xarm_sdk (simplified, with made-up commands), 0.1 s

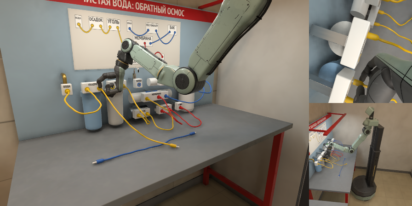R 759 108 239, 58 71 -41, -15 -40 -90, 4, tips 21 40 128, 25 71 131, 8 54 76, -14 52 67. Base. Camera -41 609 396, 64 -73 -24, -76 -65 -1
arm.set_servo_cartesian([759.0, 107.6, 238.8, -114.4, -7.0, -36.2])
arm.set_gripper_position(30)
arm.move_thumb(21.4, 39.6, 127.6)
arm.move_index(24.6, 71.0, 130.6)
arm.move_middle(8.2, 54.4, 76.1)
arm.move_ring(-13.6, 51.5, 67.4)
base.move(0.0, 0.0, 0.0)

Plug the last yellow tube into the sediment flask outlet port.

arm.set_servo_cartesian([754.0, 112.8, 237.2, -114.4, -7.0, -36.2])
arm.set_gripper_position(70)
arm.move_thumb(21.5, 35.5, 127.9)
arm.move_index(23.9, 73.4, 130.1)
arm.move_middle(8.2, 54.4, 76.2)
arm.move_ring(-13.6, 51.0, 67.7)
